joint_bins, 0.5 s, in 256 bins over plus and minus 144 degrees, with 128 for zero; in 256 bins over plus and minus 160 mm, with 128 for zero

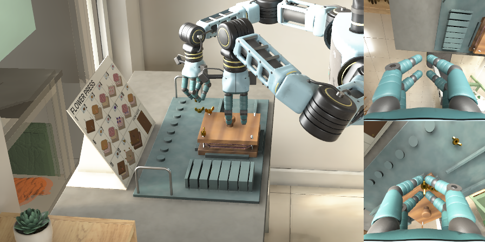R joints 94 44 -99 84 -85 85 -10, 535 -232 138, -3 2 -100, -65 -76 0, 1, tips 19 -8 130, 19 8 131, -19 8 131, -19 -8 131. L joints 116 66 -88 115 -69 108 -37, 392 261 316, 0 0 -100, 0 -100 0, 8, tips 19 12 131, 19 -12 131, -19 -12 131, -19 12 131. Torso joints 687. Base. Camera 365 1614 1028, 11 -88 -47, -99 -9 -5

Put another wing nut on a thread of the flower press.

129 142 128 154 125 126 178 0 128 128 128 128 128 128 128 128 128 128 128 128 128 128 128 128 128 128 128 17 128 128 128 128 128 128 128 128 128 128 128 128 128 128 128 128
